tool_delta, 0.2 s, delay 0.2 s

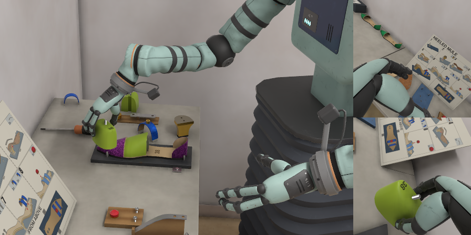R -160 643 1122, -12 98 15, -79 -1 -61, 40, tips 13 14 104, 18 66 105, 3 65 105. L 125 457 660, -58 36 73, 67 -31 68, 81, tips 13 10 103, 18 -89 104, 3 -89 105. Base. Camera 769, 2 47 88, 100 -5 0

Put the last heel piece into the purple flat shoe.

R519395480487500439485t503534489i499478495m500487497 L500501500500500500500 B500500500
